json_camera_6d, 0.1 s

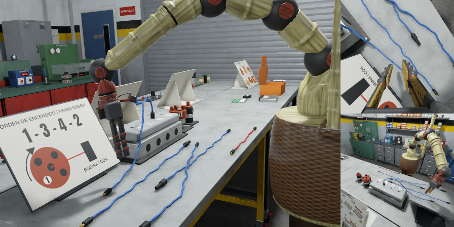R -173 127 1074, 17 95 27, 46 17 -87, 30. Base. Camera 480, -4 -97 -22
{"arm": {"position": [-0.173, 0.127, 1.074], "rotation": [0.873, -0.271, 0.405, 0.457, 0.169, -0.873], "gripper": 0.030}, "base": [0.000, 0.000, 0.000]}

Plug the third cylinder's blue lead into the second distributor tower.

{"arm": {"position": [-0.192, 0.149, 1.042], "rotation": [0.621, -0.258, 0.740, 0.779, 0.099, -0.619], "gripper": 0.030}, "base": [0.000, 0.000, 0.000]}
